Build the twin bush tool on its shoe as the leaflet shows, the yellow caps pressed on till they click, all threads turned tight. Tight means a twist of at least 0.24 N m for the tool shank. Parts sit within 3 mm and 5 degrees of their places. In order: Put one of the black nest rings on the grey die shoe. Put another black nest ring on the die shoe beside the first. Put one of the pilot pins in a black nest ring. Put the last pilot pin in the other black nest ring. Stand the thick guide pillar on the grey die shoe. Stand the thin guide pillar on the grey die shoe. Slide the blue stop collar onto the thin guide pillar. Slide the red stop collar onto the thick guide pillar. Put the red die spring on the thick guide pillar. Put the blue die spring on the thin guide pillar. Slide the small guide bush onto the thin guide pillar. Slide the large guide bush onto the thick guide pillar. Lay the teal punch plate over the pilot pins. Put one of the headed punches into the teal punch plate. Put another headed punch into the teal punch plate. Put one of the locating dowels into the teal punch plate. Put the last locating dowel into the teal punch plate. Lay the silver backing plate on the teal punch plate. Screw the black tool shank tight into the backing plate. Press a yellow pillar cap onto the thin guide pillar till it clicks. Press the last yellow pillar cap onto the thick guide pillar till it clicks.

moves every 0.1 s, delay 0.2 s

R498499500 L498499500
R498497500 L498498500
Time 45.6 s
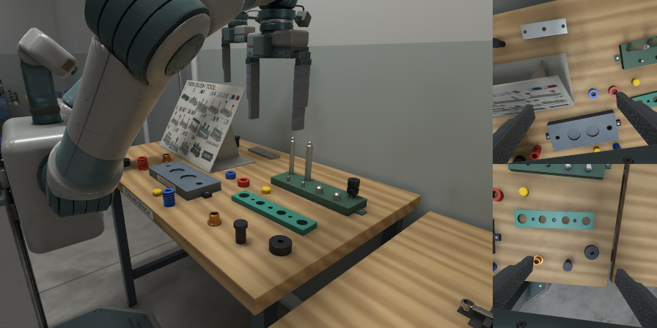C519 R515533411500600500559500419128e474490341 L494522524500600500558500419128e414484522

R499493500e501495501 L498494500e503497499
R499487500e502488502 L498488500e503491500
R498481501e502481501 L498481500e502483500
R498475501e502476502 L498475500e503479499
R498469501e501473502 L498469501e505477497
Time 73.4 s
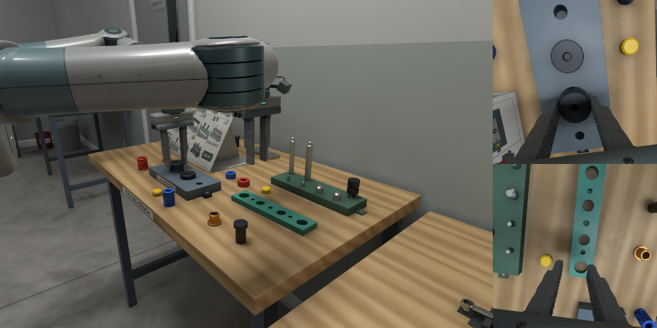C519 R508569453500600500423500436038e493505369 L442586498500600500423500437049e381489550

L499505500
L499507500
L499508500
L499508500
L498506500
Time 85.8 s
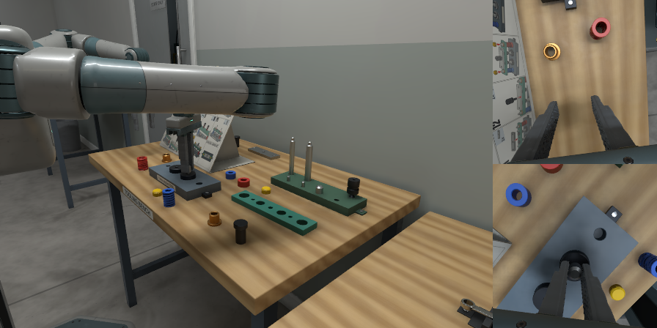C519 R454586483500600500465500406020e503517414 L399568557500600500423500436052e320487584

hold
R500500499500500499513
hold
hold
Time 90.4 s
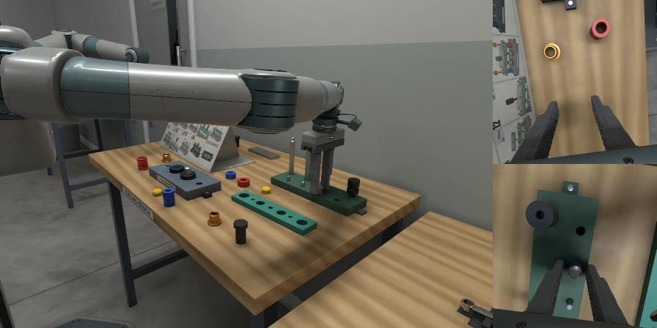C519 R553592455500600500423500437037e508517383 L399568557500600500423500436052e320487584

hold
hold
hold
hold
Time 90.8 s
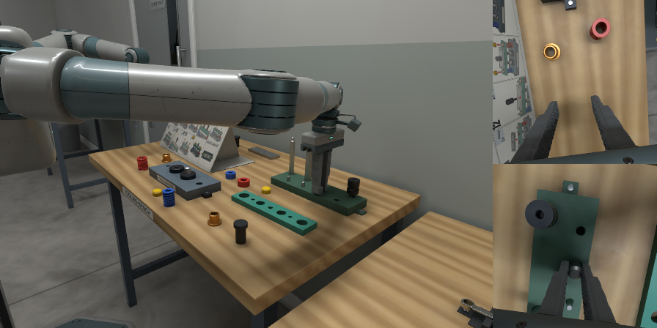C519 R553592455501600500423500437020e508517382 L399568557500600500423500436052e320487584

hold
R500491499
R499481499
R498465500
R493455501
R478458508
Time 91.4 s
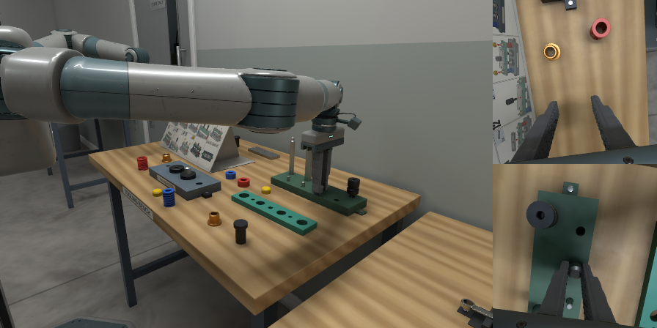C519 R553590455501600500423500437020e508516382 L399568557500600500423500436052e320487584

R459469515
R444483521
R437490523
R435493524
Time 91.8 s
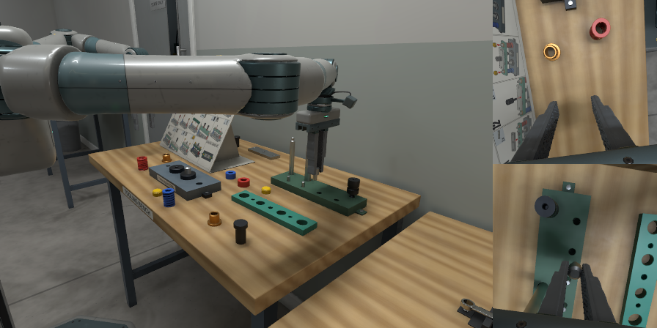C519 R547577457501600500423501437020e508510381 L399568557500600500423500436052e319487584

R434494524
R434495524
R434495524e501498520
R434495524e499497524
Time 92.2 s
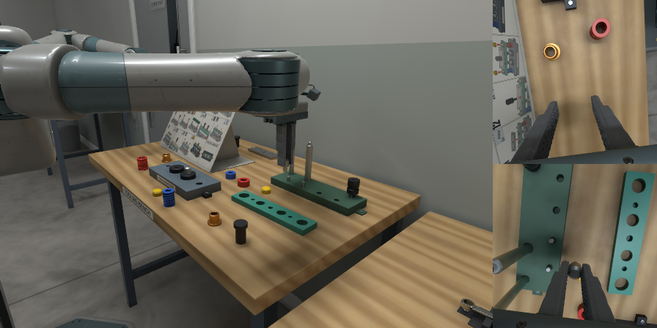C519 R526574465502600500423501437020e508509382 L399568557500600500423500436052e320487584

R434495524e499497527
R434495524e498499530
R435495524e497499534
R435495524e495498539
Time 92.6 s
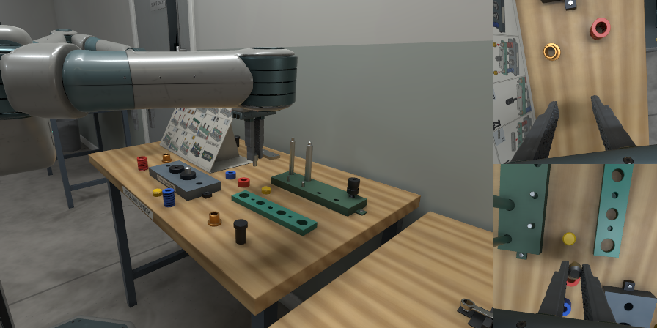C519 R504573474501600500423501437020e508508389 L399568557500600500423500436052e320487584

R435495523e493496542
R435495523
R435495523
R436496524
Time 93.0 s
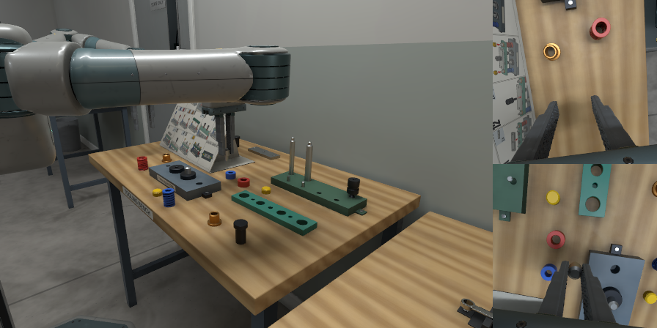C519 R482571482501600500423501437020e507507402 L399568557500600500423500436052e320487584

R436501523
R439512522
R443522520
R454526516
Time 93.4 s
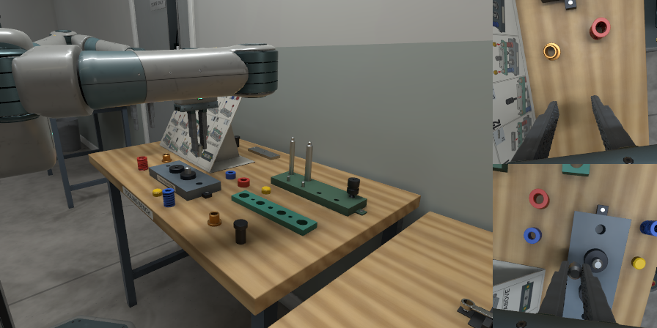C519 R460571491501600499422501437020e503506418 L399568557500600500423500436052e319488584

R467523511501500501500
R482515505
R492507501
hold
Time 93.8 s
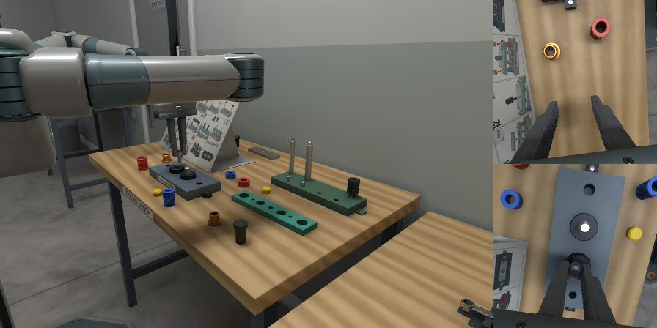C519 R444578497501600499423500437020e497511432 L399568557500600500423500436052e320487584

R499499499
hold
hold
R500501499
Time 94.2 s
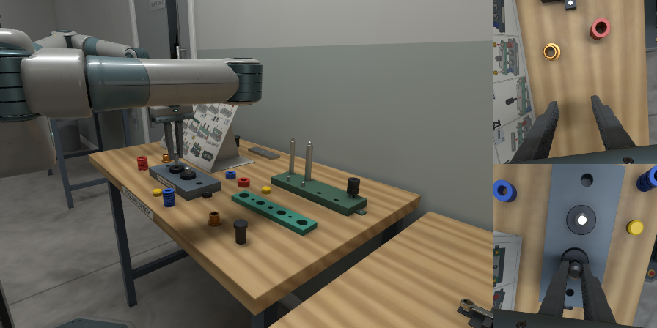C519 R442580498500600500422500437020e496513433 L399568557500600500423500437052e320487584

R500504499
R500507498
R500509498
R500511498
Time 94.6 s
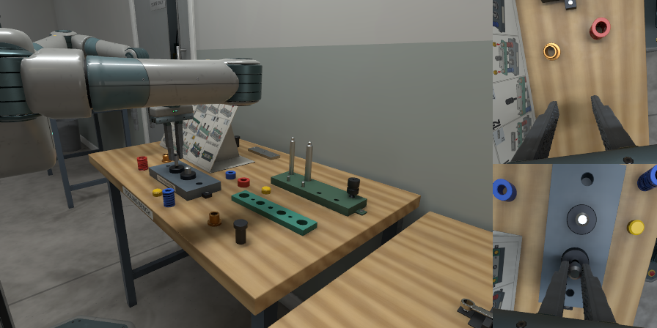C519 R442581498500600500423500437020e496513433 L399568557500600500423500436052e320487584

R500512499
R500511499
R500508499
R499505499
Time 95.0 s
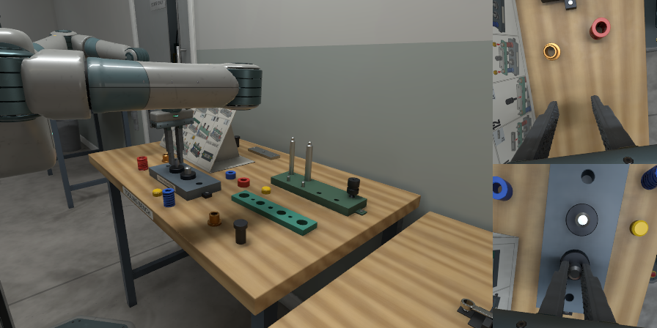C519 R442585498500600500423500437020e496516433 L399568557500600500423500436052e320487584

hold
hold
R500499499
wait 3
R500499499500500500513
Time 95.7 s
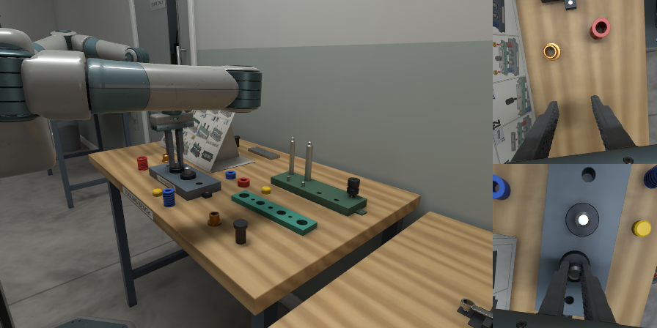C519 R442587498500600500423500437020e496517433 L399568557500600500423500436052e320488584

hold
hold
R499490498
R500479498
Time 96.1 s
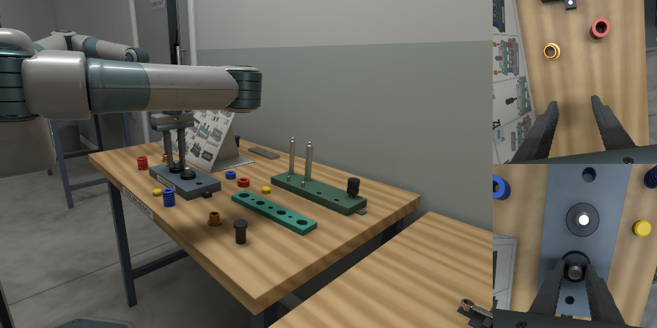C519 R442587498500600500423500437033e496517433 L399568557500600500423500436052e320488584

R510466497
R524459494500500500503
R543463491
R557472489
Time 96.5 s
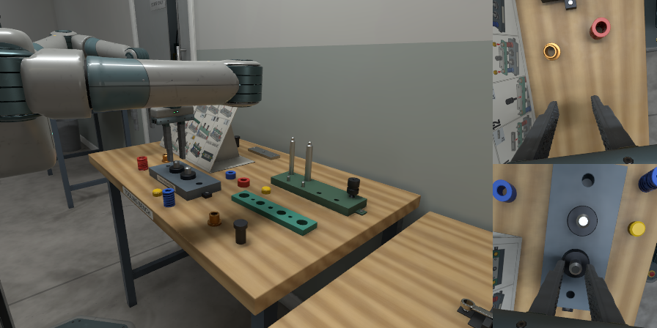C519 R443580498500600500423500437033e496514433 L399568557500600500423500436052e320487584

R566481487
R569484487
R569485487
R569485487
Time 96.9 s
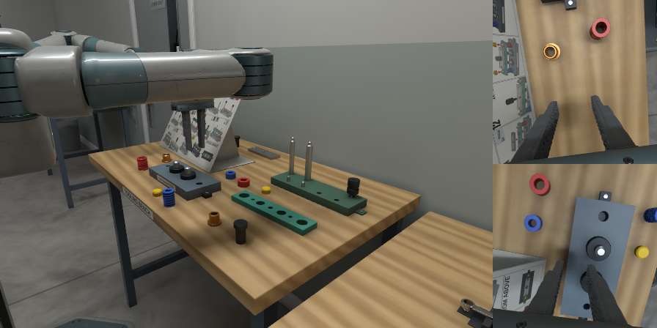C519 R462570494500600500423500437036e501508421 L399568557500600500423500437052e320487584

R569485487
R569485487
R569485487
R569485487
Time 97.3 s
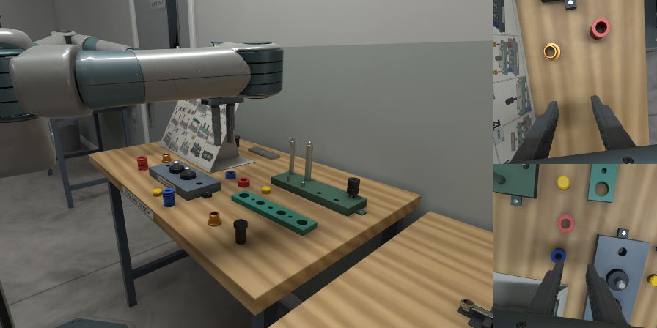C519 R486566491499600500423499437036e505506409 L399568557500600500423500436052e319488584

R570485487
R569485487
R569485487
R569485487
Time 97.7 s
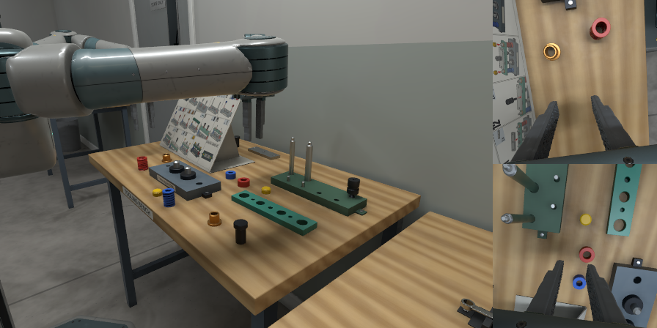C519 R509561487499600500423499437036e506504403 L399568557500600500423500436052e319488584

R570487488
R569490488
R560494489
R548497490
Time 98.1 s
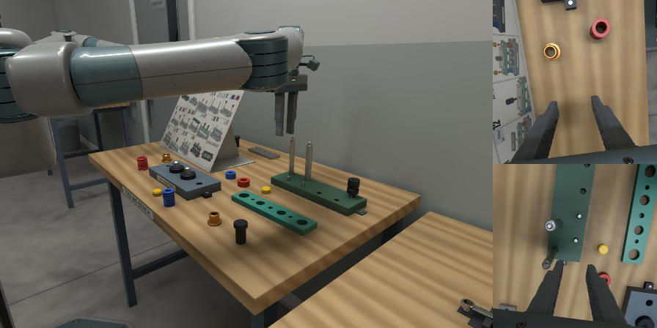C519 R533556483499600500423499437036e506501402 L399568557500600500423500436052e319488584

R530498494
hold
hold
hold
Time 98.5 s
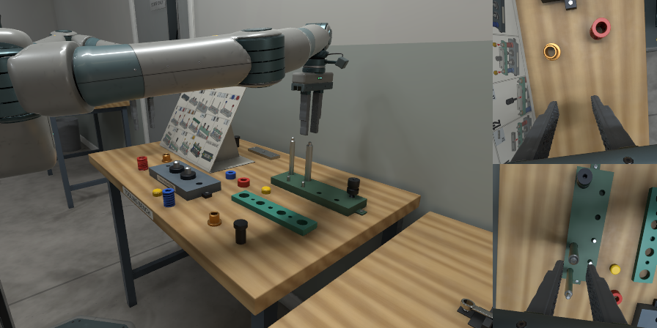C519 R549555480499600500423499437036e505500407 L399568557500600500423500436052e319488584

hold
hold
hold
R499505498
R499511498
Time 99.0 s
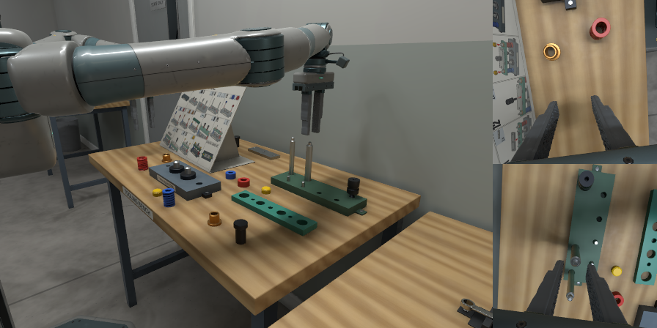C519 R549555480500600500423500437036e505500407 L399568557500600500423500436052e319488584

R499524498
R500535499
R500545499
R500549498
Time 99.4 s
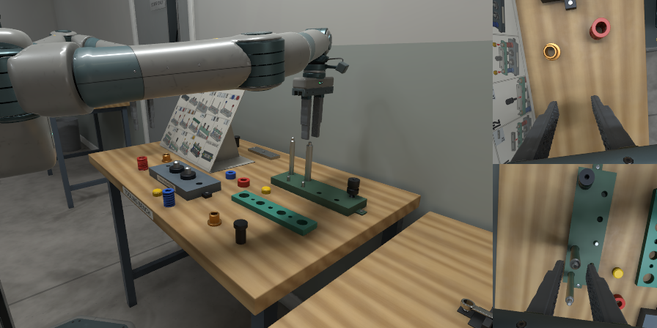C519 R549560480500600500423500437036e505501407 L399568557500600500423500436052e319488584

R499545498
R499538498
R499527499
R499518499
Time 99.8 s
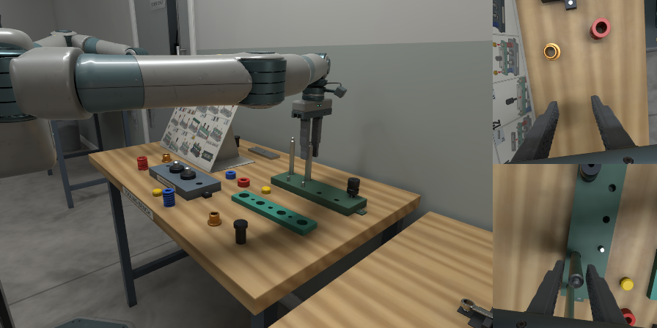C519 R549576480500600499423500437036e506510406 L399568557500600500423500436052e319488584

R499510499
hold
hold
R500499499501500500464
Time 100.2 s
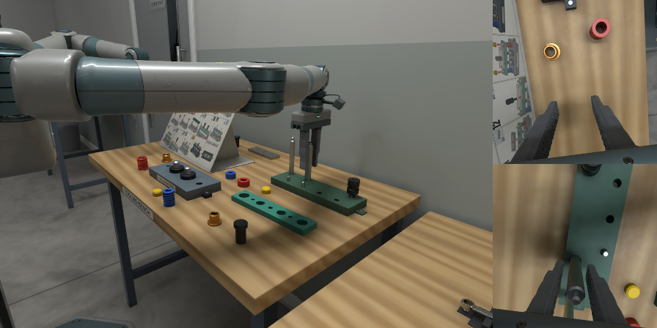C519 R549583480500600500423500437036e506514406 L399568557500600500423500436052e319488584

hold
hold
hold
hold
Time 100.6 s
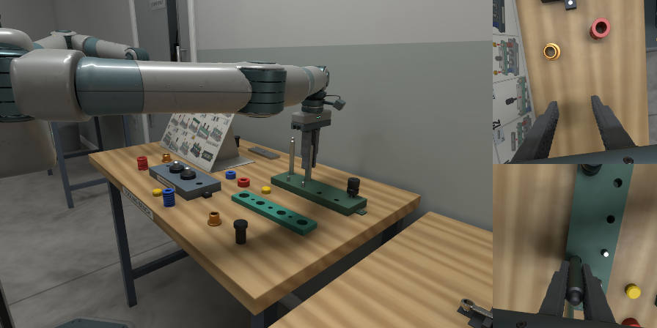C519 R549583480500600500423500437020e506514405 L399568557500600500423500436052e319488584

hold
R499491499
R499481499
R499465499
R494455499
R478458497
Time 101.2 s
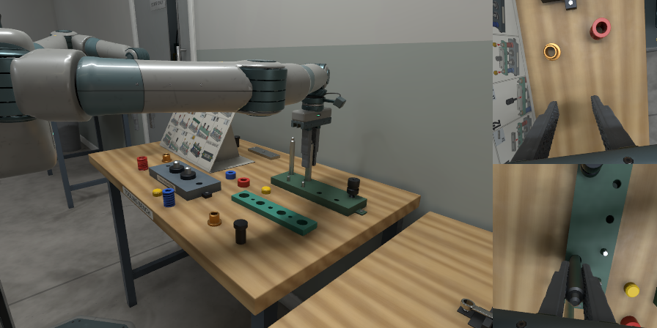C519 R549580480500600500423500437020e506513405 L399568557500600500423500436052e319488584

R458470494e504484480
R442486492
R435495490
R431502490
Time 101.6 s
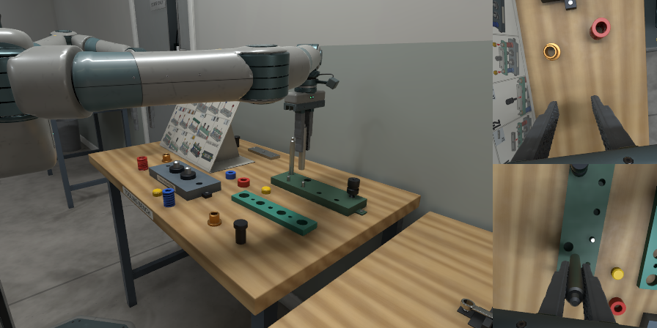C519 R541568479501600500423501437020e507507402 L399568557500600500423500436052e319488584

R430503491
R430504491
R431504491
R430504491
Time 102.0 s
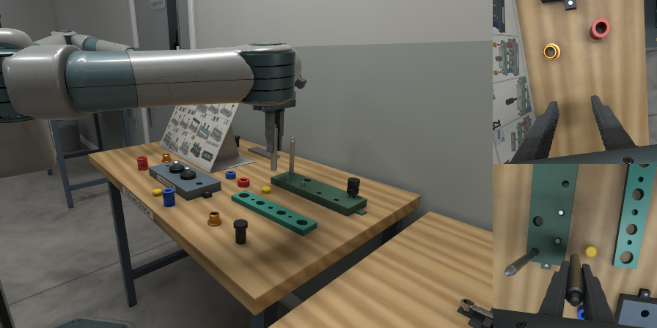C519 R519568476501600501423501437020e508507392 L399568557500600500423500436052e319488584

R430503491
R430503491
R431503492e499501511
R431505492e499501514
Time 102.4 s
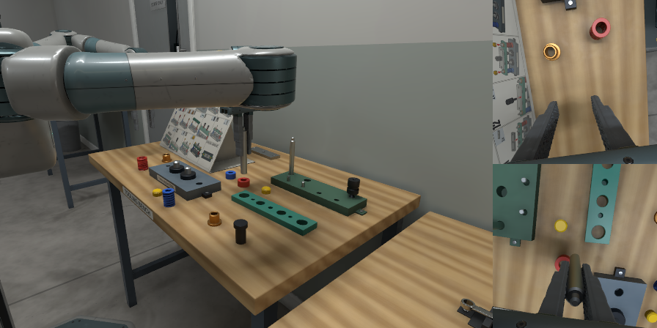C519 R496570473501600501423501437020e508508389 L399568557500600500423500436052e319488584

R433506492e498501519
R443508492
R457508494
R474505496
